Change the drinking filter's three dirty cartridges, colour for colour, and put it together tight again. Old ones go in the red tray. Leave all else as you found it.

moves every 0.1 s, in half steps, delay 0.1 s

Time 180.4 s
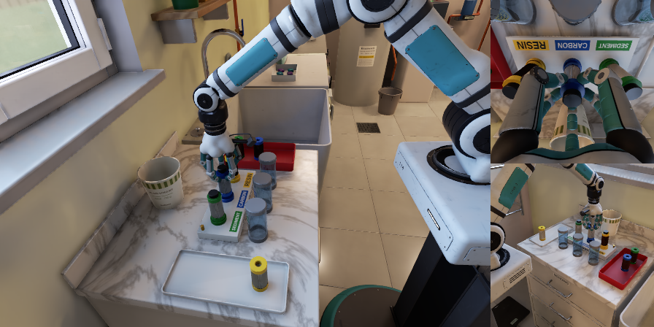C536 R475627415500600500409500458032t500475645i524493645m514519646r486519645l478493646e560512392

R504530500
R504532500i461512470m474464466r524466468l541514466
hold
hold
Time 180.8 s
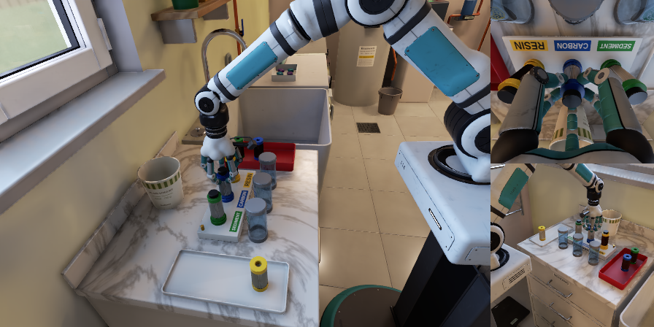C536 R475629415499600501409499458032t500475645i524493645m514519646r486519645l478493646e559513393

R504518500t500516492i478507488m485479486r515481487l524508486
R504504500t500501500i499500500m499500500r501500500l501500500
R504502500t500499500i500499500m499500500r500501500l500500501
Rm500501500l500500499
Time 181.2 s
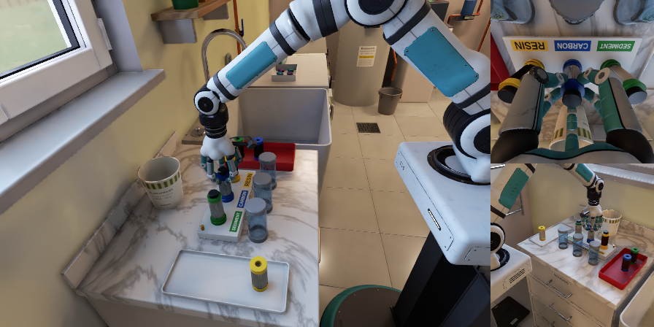C536 R475629415500600500409500458034t500474646i525493646m515520647r485519646l477492646e559513393

Rt500500499i499500499l500500499
R504502500t500500499i500500499m500500499r500500499l500500499
R504498500t500497500i502500500m501502500r498502500l498500500
R504492500t500497500i503500500m502502500l497500500
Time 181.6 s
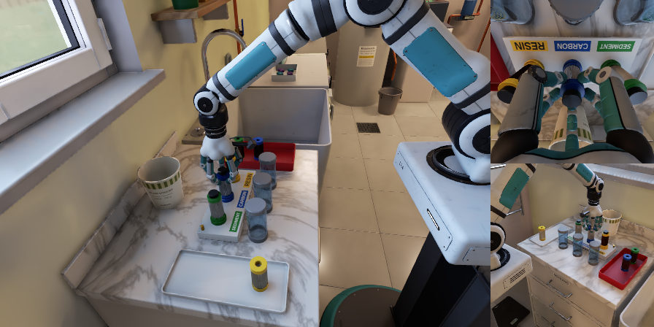C536 R475629415500600500409500458037t500473645i526492645m516521647r484521646l475491646e559513393

R504482500r499502500
R502472500t500500499i501500500
R502470500t500500501i500499500m501503499r499502500l497499500
R502472502t500499501i501499501m501502500r499502501
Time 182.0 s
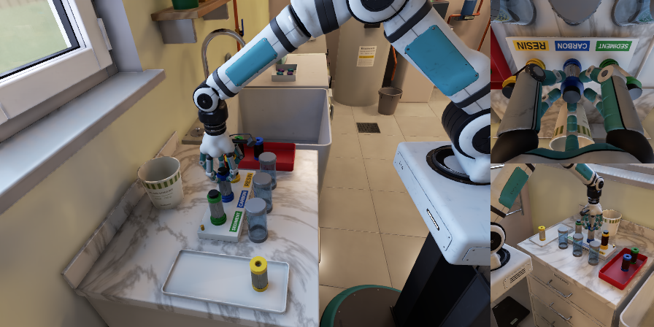C536 R475626415500600500409500458042t500470645i529492645m518523647r483523646l473491646e561511392

R502482502m501502500r499502501
Ri501499501
Rr499501500
Rt500499500
Rt500501500i499500500m499499500r501499500l501500500
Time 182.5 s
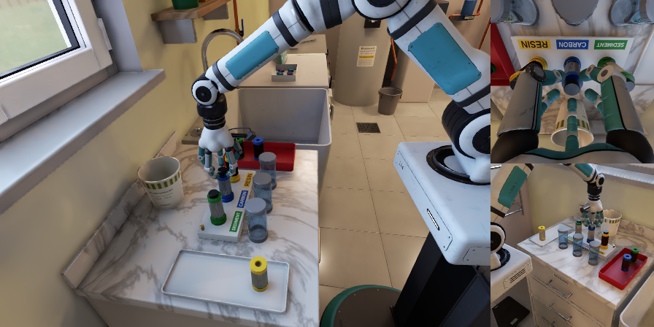C536 R475622415500600500409500458047t500469646i530490646m518525647r481525646l470491646e562510392

Rt500504500i495501500m497496500r504496500l504501500
R504500500t500508500i492502500m495493500r506493500l508502500
R504500500498500500500t500510500i490503500m494491500r507491500l510503500
Rt500511500i489504500m493490500r507490500l511504500
R502498502t500501500i497501499m498497499r502497499l503501499
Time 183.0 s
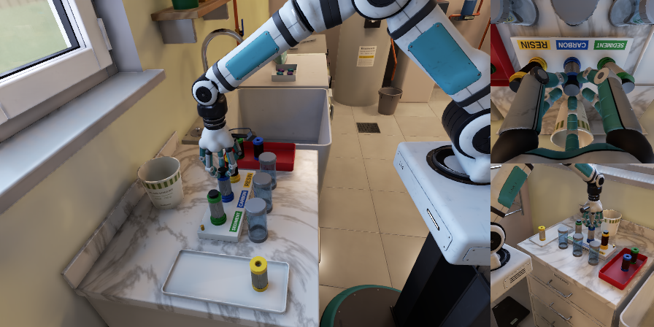C536 R475622415500600500409500458032t500476646i524492647m514520647r486519647l476492647e562510392

Rt500504497i492503495m495493495r505492495l508503495
R502496502t500508494i488504491m492489491r508487490l513504491
R502492500t500510494i487504492l514505492
R502492500i489504494l513505493
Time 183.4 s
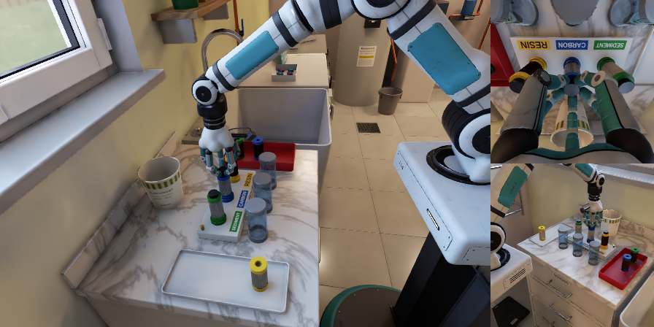C536 R475622415500600499409500458023t500480645i518494645m511515645r489516646l481493645e562510392

Rt500508496m493491494
R502504502
R502514502
R504518502
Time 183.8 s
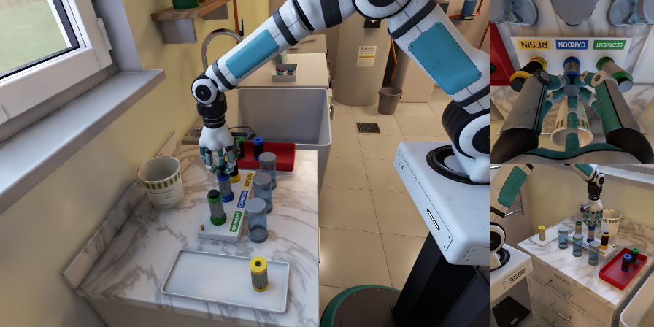C536 R475622415500600499409500458023t500480645i518494645m511515645r489516645l481493645e562510392

R504514500
Rt500510495i487504493m491490493r508487492l515506492
Rt500512494i485505492m490488492r510485490l517507490
Rt500513493i483505490m489486490r511483488l519508488
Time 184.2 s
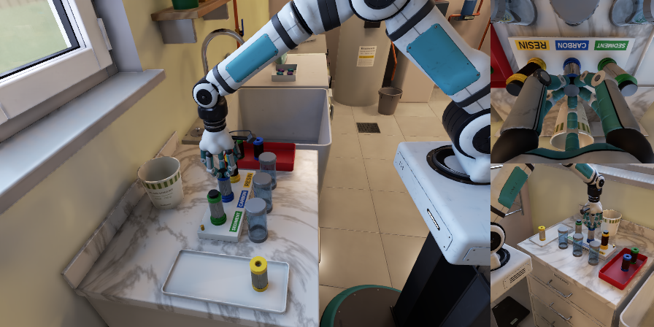C536 R475624415500600500409500458022t500480645i518494645m511515645r489516645l481493645e561511392

hold
Rt500510495i487504493m492489493r508487492l514506492
Rt500503499i496501498m497496498r503495498l505502498
R502500500t500499500i501500500m500501500r500501500l499500500
Rm500501500
Rt500499500m500501500r499501500l499500500
Ri500500499
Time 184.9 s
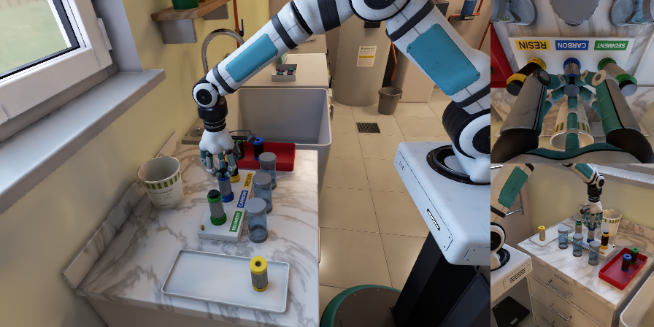C536 R475624415500600500409500458026t500478645i520493645m512516645r488517645l480493645e561511392

hold
R502496502
R502490502t500500499
R502472500m500500499
R504458500t500501499i499501500
R504470500t500500501i501500501m501502500r499501500
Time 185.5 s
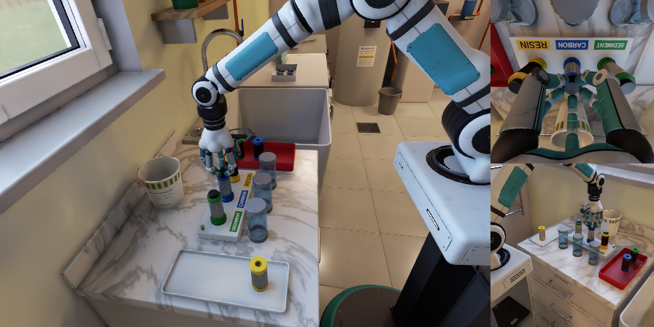C536 R475622415500600500409500458026t500478645i520493644m512516645r488517646l479493645e562510392

R502488502t500499501i502499501m502503501r498502500l498500500
Rt500498502i503499502m502503502r498502501l498500501
Rt500498501l498500501
Rt500498501i502500501m501502501r499501501
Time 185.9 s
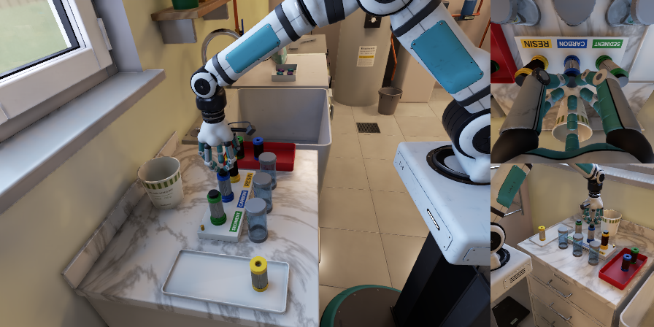C536 R475618415500600500409500458030t500477646i521493645m513518645r486519646l478493646e563509392

hold
R504498500i501500500l499500500
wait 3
R504500502t500504500i497501500m498497500r502497500l503501500
R502502502t500505500i496501500m497496500r503496500l504501500
R502502502t500505500i496501500r503496500l504501500
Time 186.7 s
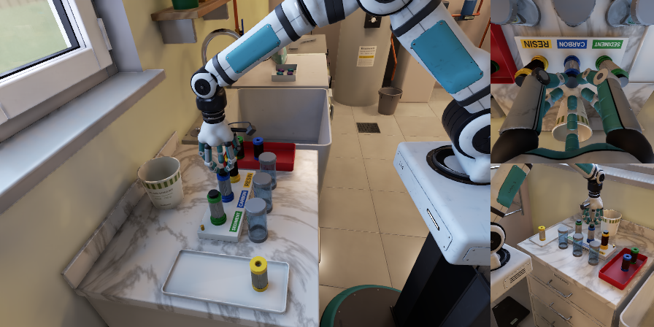C536 R476618415500600499409500458032t500476647i523493646m514520647r486519647l477493646e563509392

Rt500505500i496501500m497496500r503496500l505501500
R504500500t500505500i496501500m497496500r503496500l504501500
R502500500t500505500i496502500m497496500r503496500l505502500
R502500500t500505500i495502500m497496500r503495500l505502500
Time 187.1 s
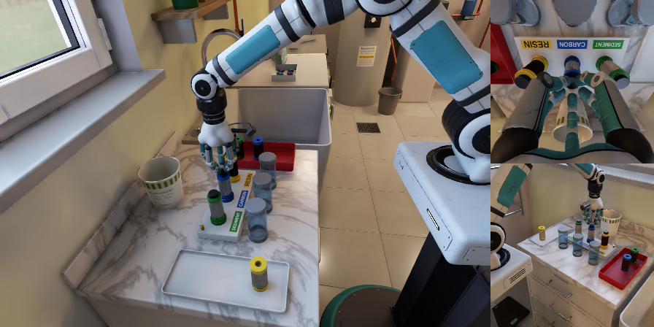C536 R476619415500600499409500458020t500483647i518494647m511515647r489515647l482494647e563509392

Rt500505500i495502500m497496500r503495500l505502500
R502500502t500505500i495501500m497495500r503495500l505502500
R502502502t500505500i495501500m497495500r504495500l505502500
R502506500t500506500i495502500m496495500r504495500l506502500
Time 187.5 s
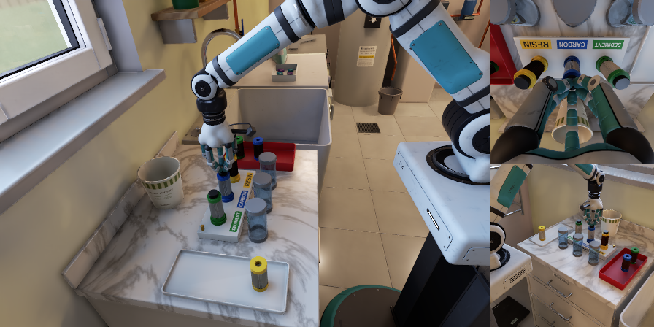C536 R475619415500600499409500458008t500489647i513496647m508511647r493510647l487496647e563509392

R502510500t500506499i494502499m495494501r505493501l507502499
R502514500i492502501m495493501l509503501
R504520502i491503500m494493499r505494499l509503500
R504530502t500518489i477508484m484480484r515480485l523508483
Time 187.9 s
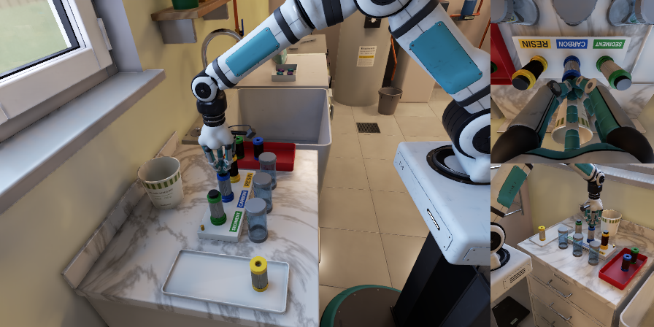C536 R475620415500600500409499458002t500491649i512496650m507507651r495506651l489496650e562509392

R504536500t500526483i468511472m478471473r523468474l531510471
R504538500t500521487i473509478m481477480r518474481l525508478
Rt500514492i480508485m486484487r514482487l519507485
Rt500510495i486507491m490491493r509489493l514505491
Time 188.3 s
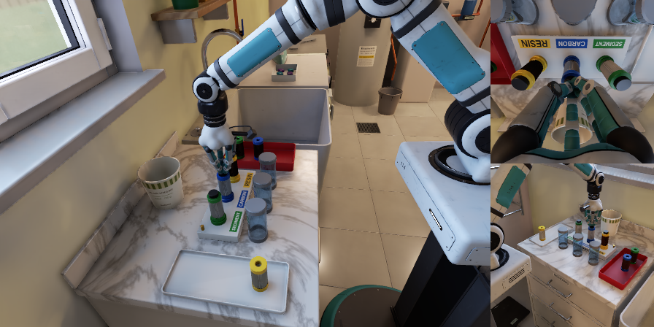C536 R475620414498600500409499458000t500493648i511494649m506503649r496504650l490496649e562510392

Rt500506497i492505494m494495496r505494496l508504495
R504532502r504494496
R504520502i492506494m495496496r504494496
R504508502r503493496l508504495
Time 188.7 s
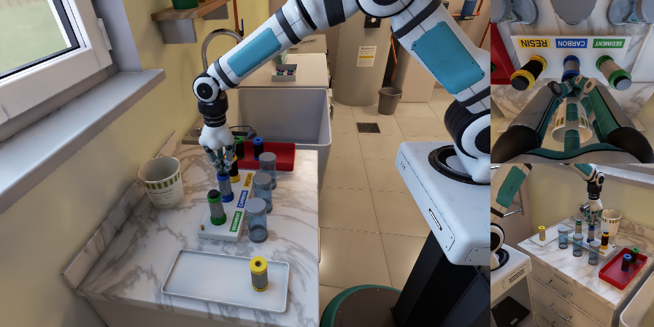C536 R475620415498600499409498458000t500492648i512494649m506503649r496504650l489496649e562510392

R504498502m495495496r503493496
R504490502m495495496l508504494
Ri492505495m495494496r502493496l508504494
R506492500m495494496r502493496
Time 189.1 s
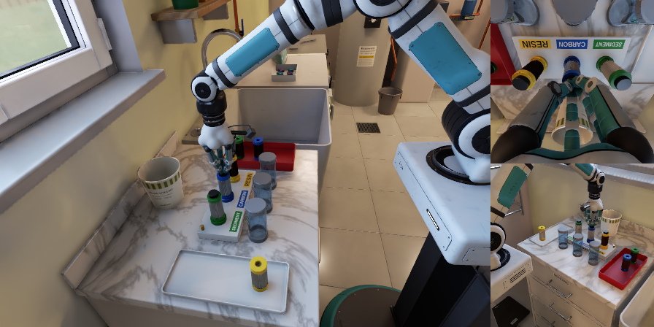C536 R475620415500600499409500458000t500492648i513494649m507505650r496505650l488496649e563509392

Rm496494496r501493496l508503495
Ri492505495r501493496l508503495
R502498502t500505496i493505495r501494496l507503495
R502486504t500498498i500502496m501501498r496500499l500501497
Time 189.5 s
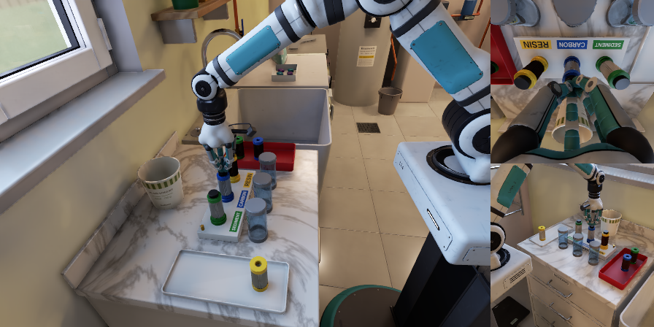C536 R476619415500600499409500458000t500493648i513495649m508505649r496504650l487496648e563509392

R504474510t500482501i513498499m510513500r487513500l486497499
R508468524t500477500i522495499m517523500r481521497l478494499
R510470538t500477500i520495500m515520499r481523499l480494500
R512484550m509513498r490515498
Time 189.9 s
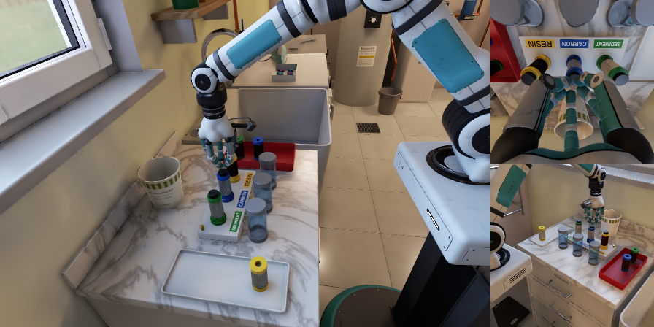C536 R476614418500600500409500458033t500475647i526492647m518519649r484517648l473493647e565507393

R514500558502502500500i505498500m502505498l495498500
R514510566i501499500r501502499l499499500
R515512570i499500500m499501500l501500500
R512512556m499500500
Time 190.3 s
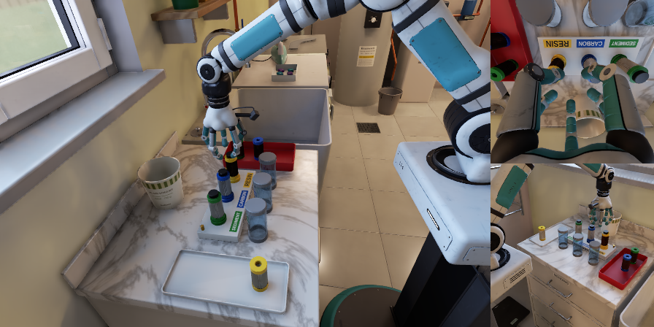C536 R479614430500600500409500459053t500466647i535490647m522527647r477527647l465490647e566508397

R510508536m499500500r501500500l502500500
R506502516i499500500m499500500
R504498504i499500500m499500500r501500500
Rr501500500
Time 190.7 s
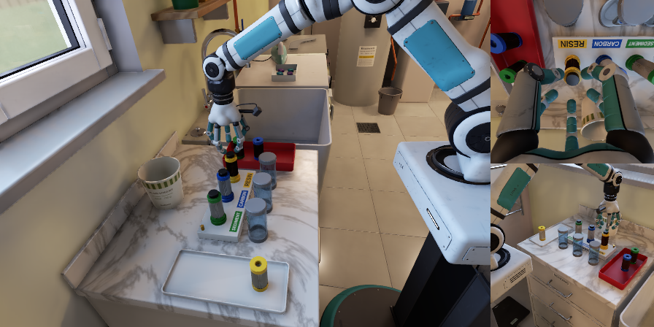C536 R480616439500600500409500459053t500466647i533490647m521527647r478527647l467490647e565510401

Rt500501500i499500500m499500500r502500500l501500500
R502500500t500502500i498500500m498499500r502498500l502500500
R502508500t500505500i495501500m496496500r504495500l505501500
R502518498t500505500i495501500l505501500
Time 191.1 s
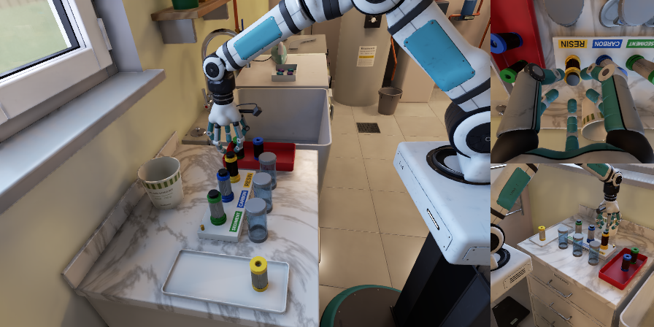C536 R480616439500600500409500459048t500468647i531490647m519526647r481526647l469490647e565510401

R502528498t500505500i495502500m497496500r504495500l505502500
R500532500t500505500i495502500m497496500r504495500l505502500
R500526500t500505500i495502500m497496500r504495500l505502500
R502516500t500505500i494502500m497496500r504495500l505502500
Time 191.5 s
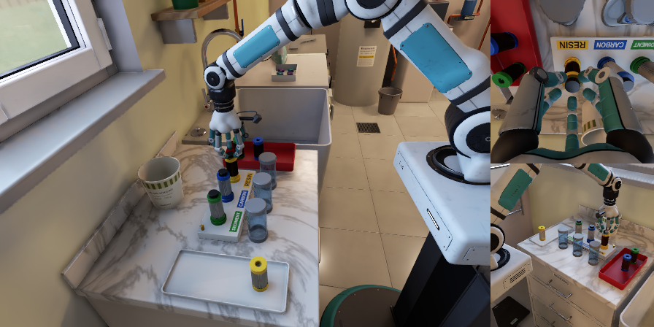C536 R480622438500600500409500459037t500474647i526492647m516522647r485521647l474492647e563512402

R504508500t500505500i494502500m497496500r504495500l506502500
Rt500505500i494502500m497496500r504495500l506502500
Rt500505500i494502500m497495500r504494499l506502500
R504500500498500500500t500503500i498500500m497495500r501498499l506502500
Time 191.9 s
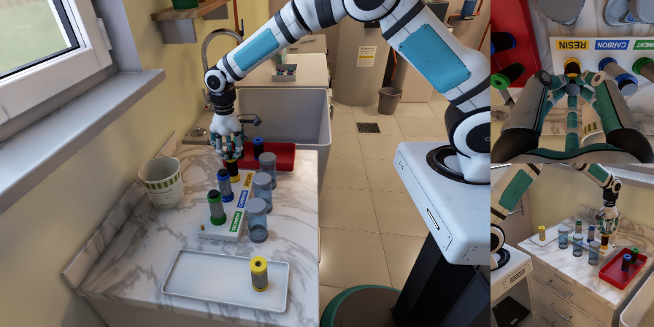C536 R480624439500600500409500459026t500480647i521493648m513518647r488517648l480494648e563513402

Rt500502499i495502497m498497498r504494497l504501498
Rt500506497i490503495m495493495r507490494l509503495
Rt500507496i489504494m494492494r508489493l510503493
Rl510503494
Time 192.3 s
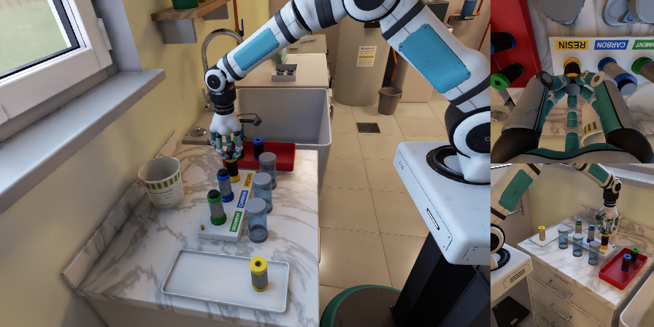C536 R480624438500600500409499459025t500480647i521493648m513517647r488517648l481494648e563513402

Rt500506497i489504494
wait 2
R504498500
R504496500
R504494500
R504490500
R502486500
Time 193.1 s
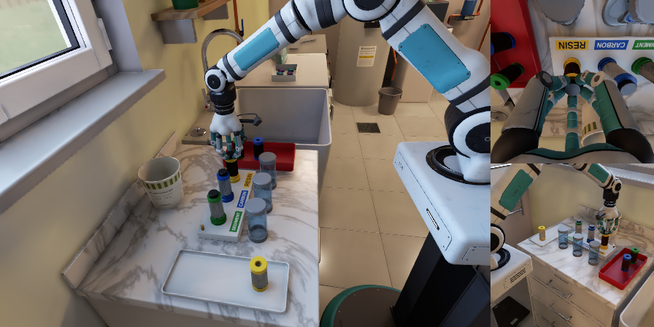C536 R480624438500600500409500459025t500481647i521493648m513517647r488517648l480494647e563512402

R502484500
R502480500
R502482500
R502488500i491503496r507491495l508503496
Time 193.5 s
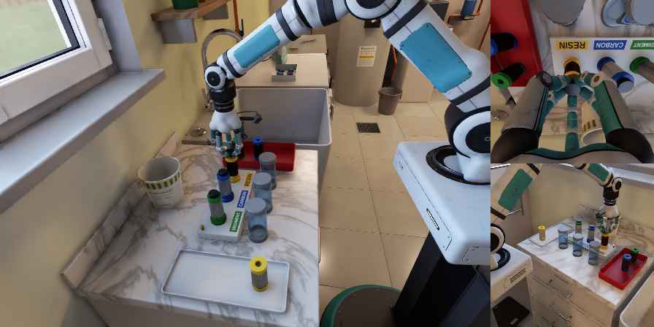C536 R480621438500600500409500459024t500481647i519494647m512516647r488516647l482494646e564512402

hold
hold
hold
R502482498t500510494i485505492m491488492r510486491l513505493
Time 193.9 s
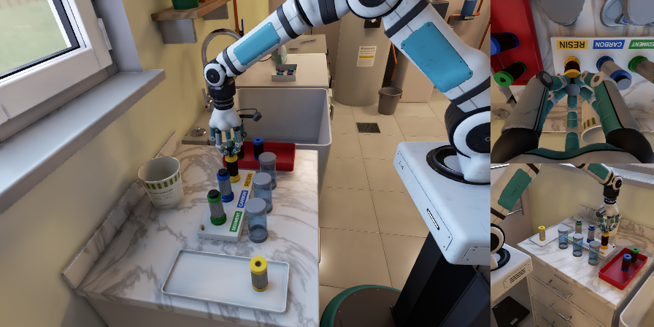C536 R480620438500600500409500459024t500481647i519494647m512516647r488516647l482494646e564511402

R504464492t500515491i478507487m487482487r515480486l521507488
R508444474t500516491i477507486m486481487r515479485l522507487
R512436456m486481486
R516448436i477508486
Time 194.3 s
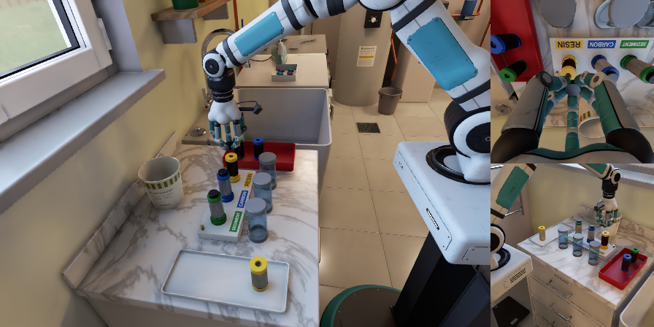C536 R481609433500600500409500459022t500482646i518494647m512516646r489515647l483494646e568506398

R519468420
R521492410
R521510406
R521520402
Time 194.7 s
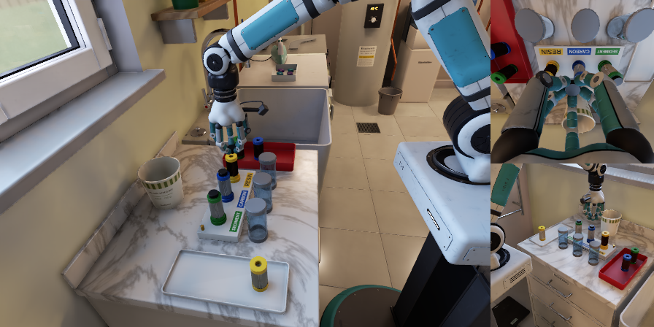C536 R485606416500600500409500459022t500482646i518494647m512516646r489515647l483494646e573501391

R523522400
R523522400
R523520402
R523520402
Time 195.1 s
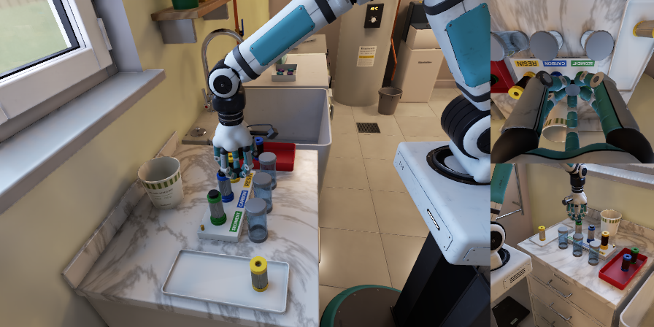C536 R489611394500600500409500459022t500482646i518494647m512516646r489515647l483494646e577498383

R523520402
R523522402
R523522402
R523520402
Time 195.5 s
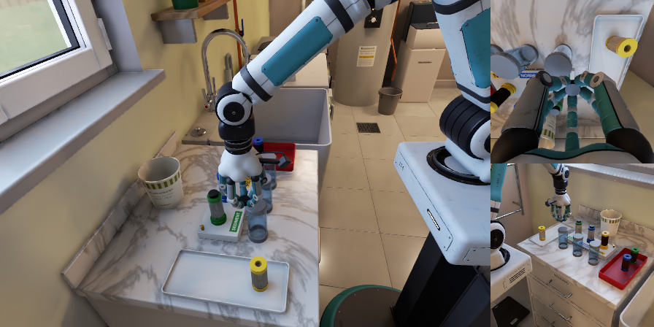C536 R494617372500600500409500459022t500482646i518494647m512516646r489515647l483494646e578497376

R523520402
R521520406r516480484
R519518414
R518514434
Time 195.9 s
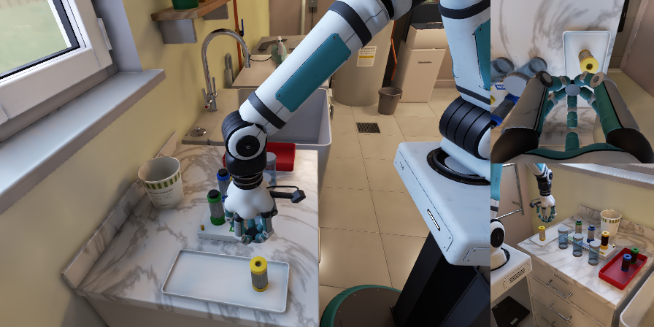C536 R498621350500600500409500459022t500482646i518494647m512516646r489515647l483494646e578497368

R512508458
R506502482
hold
hold
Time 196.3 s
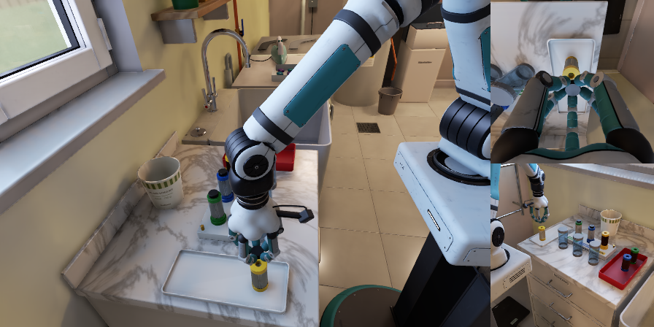C536 R499623341500600500409500459022t500482646i518494647m512516646r489516647l483494646e577498364

R504498502
hold
R502504504
R500518506
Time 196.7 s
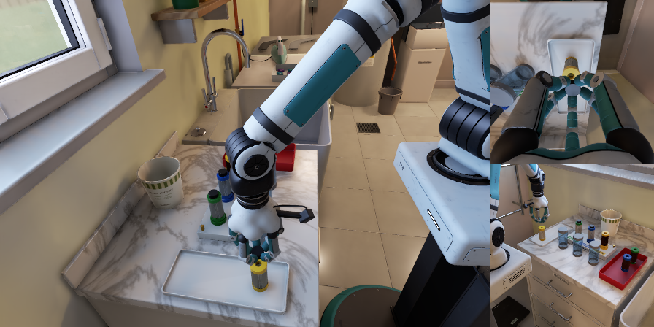C536 R499623341500600500409500459022t500482646i518494647m512516646r489516647l483494646e577498364

R500528506i477508485m485482486r515480485l521506487
R500530506
R502526504
R504520502
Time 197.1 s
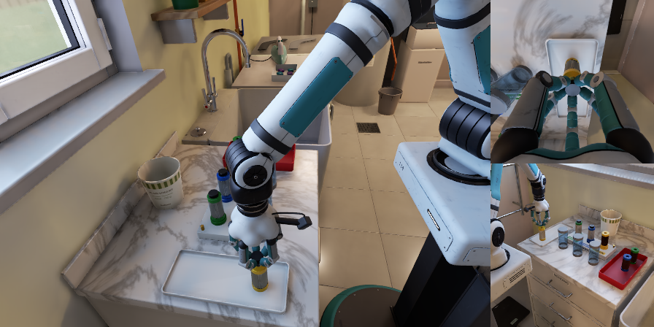C536 R499630342500600500409500459022t500482646i518494647m512516646r489515647l483494646e574500364

R502510502
hold
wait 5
R502498504
hold
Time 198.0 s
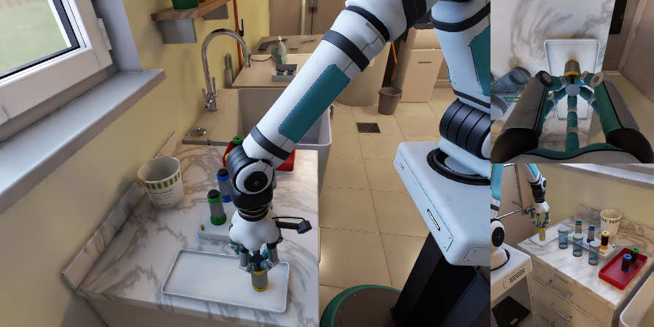C536 R499632342500600500409500459022t500482646i518494646m512516646r489515647l483494646e573501363

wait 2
R502500502t500508496i488504494m492491494r509489494l511503495
Rt500499500i499500500m500499500r500499500l501500500
Ri501500500m500501500r500501500l499500500
hold
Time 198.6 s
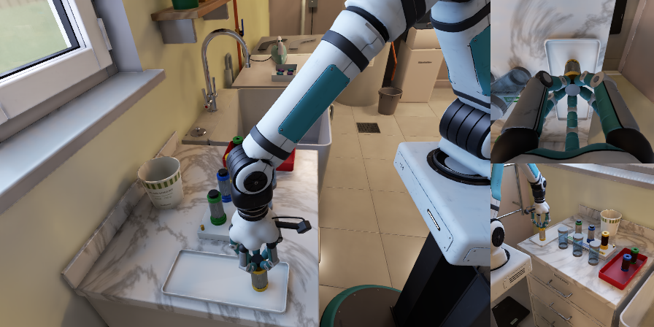C536 R499632342500600500409500459024t500481646i519494647m512516646r488516648l482494647e572501363

R502498502t500500499i500500499m500500499r500500499l500500499
R502496502t500499499i501500499m500501499r500500499l499500499
R502494502t500495499i505498499m503504499r497504499l495498499
R502488502t500490501i509497500m505508500r494508499l490497500
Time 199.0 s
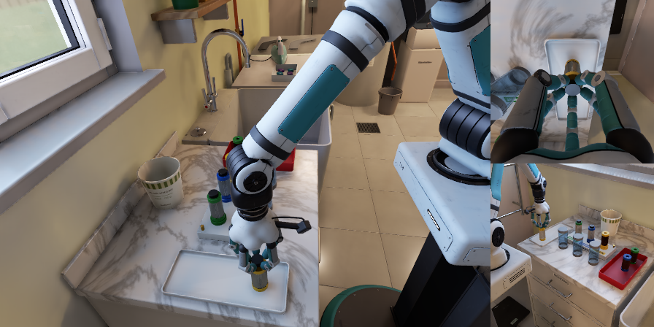C536 R499632342500600500409500459027t500479646i521493647m513518646r487517648l480494646e572501363

R504476502t500489501i511497500m507509500r493510499l489496500
R502458504t500488501i511497501m507510501r493510500l488496501
R500434514t500490500i509497500m506508500r494508500l490497500
R498416528t500494500i506498500m503505500
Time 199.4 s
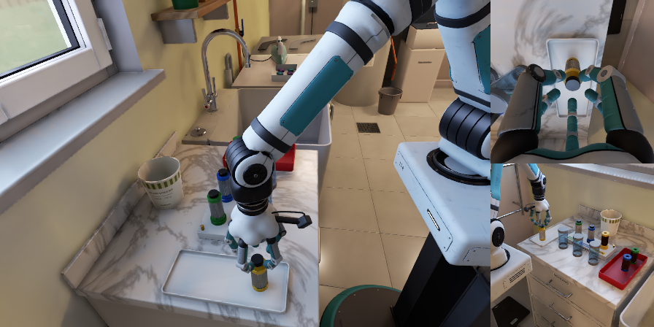C536 R499627343500600500409500459049t500467647i531490646m520526646r481526646l470490646e575499364

R492414550l496499500
R489424570
R485446588
R481468600
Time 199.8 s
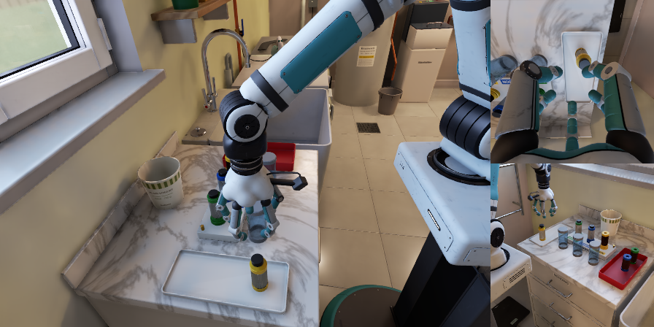C536 R497609353500600499409499459061t500461647i536488647m523531646r477531646l463488646e583494370

R479492604
R481508606502500500500
R481516606
R483518606
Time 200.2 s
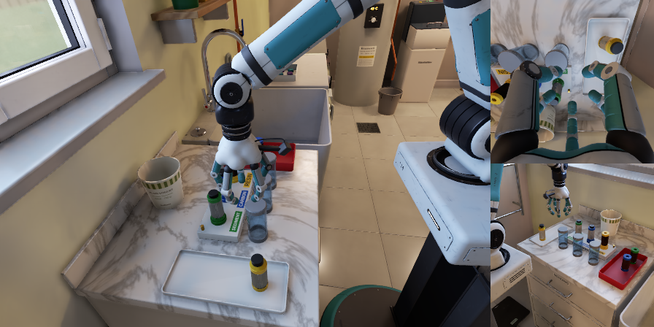C536 R492607375500600499409500459061t500461647i537488647m523531646r477531646l463488646e582495376

R483518606
R481516604
R481516604
R483518606
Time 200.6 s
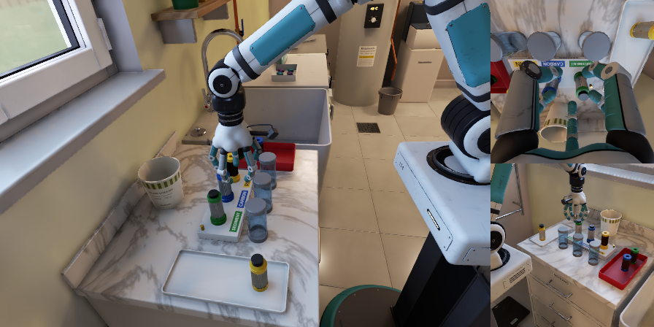C536 R488611398500600499409500459061t500461647i537488647m523531646r477531646l463488646e576498384

R483518606
R481516604
R481516600
R483516592
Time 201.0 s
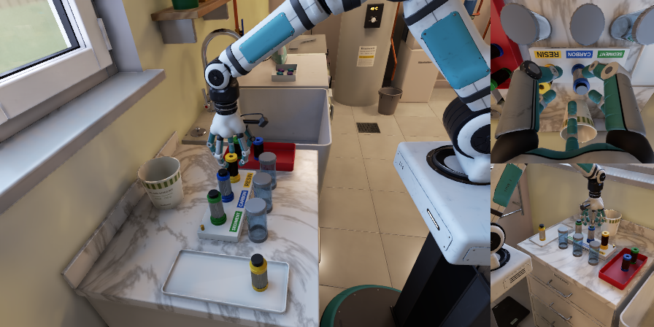C536 R483615422500600499409500459061t500461647i537488647m523531646r477531646l463488646e569505394

R489512572
R492506548
R498500522
hold
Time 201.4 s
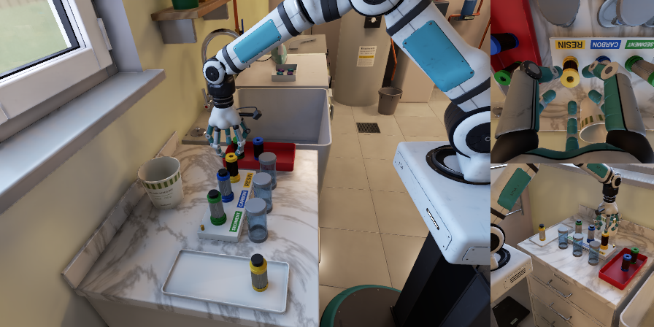C536 R480618438500600499409500459061t500461647i537488647m523531646r477531646l463488646e564511401

hold
hold
hold
hold
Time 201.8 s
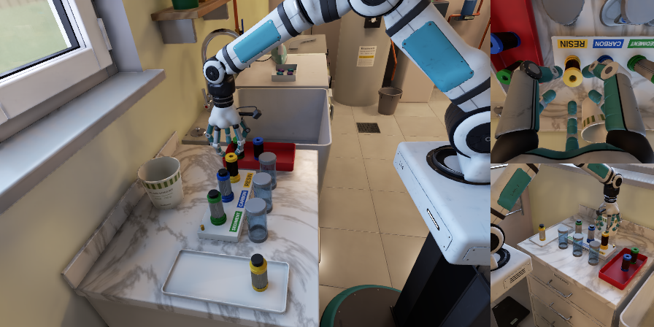C536 R480618439500600500409500459061t500461647i537488647m523531646r477531646l463488646e564511401

hold
R502498498
hold
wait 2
R502510500t500503500i497501500m499498500r502497500l503501500
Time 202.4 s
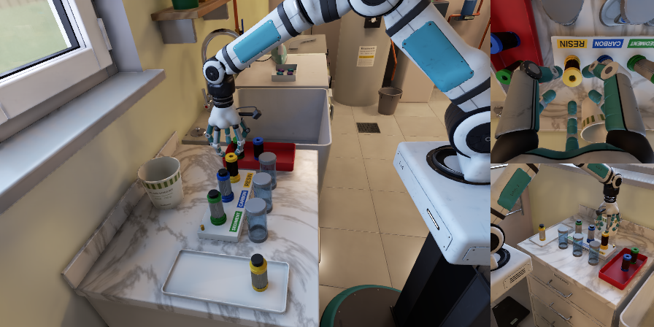C536 R480618438500600500409500459061t500461647i537488647m523531646r477531646l463488646e564511401

R502522500t500505500i495501500m498497500r503496500l504501500
R502534500t500505500
R504540500t500505500i495501500m498497500r503496500l504501500
R504534500t500505500i495502500m498497500r503496500l504502500
